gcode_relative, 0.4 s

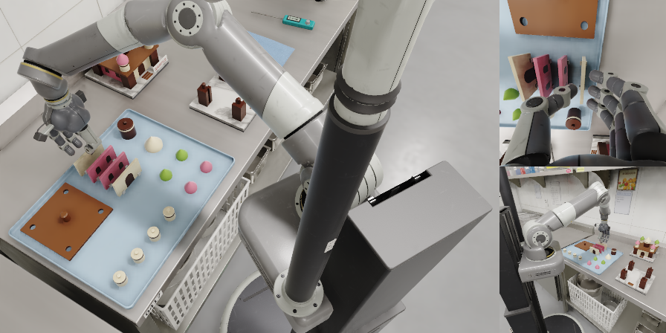R 605 408 96, 0 0 -100, 85 53 0, 18, tips 0 -21 176, 30 20 178, 0 20 178, -30 20 178. Base. Camera -227 360 1031, 49 -28 -83, -49 -87 1

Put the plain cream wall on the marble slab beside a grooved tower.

G91 G1 X3.1 Y0.4 Z-27.5 A0.2 B-0.5 C-0.5 S18.6
